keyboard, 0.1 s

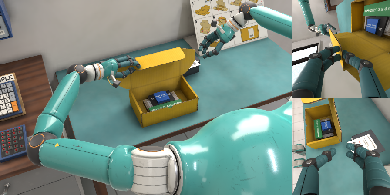R 219 772 1086, -66 74 -10, -14 1 99, 24, tips 0 -21 145, 12 21 147, -12 20 147. L -71 725 941, 81 29 51, -37 93 7, 0, tips 0 8 145, 12 -10 147, -12 -6 146. Base. Camera 952, -3 69 73, 100 4 0

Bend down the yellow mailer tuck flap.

L> f6 w3 i8 j3
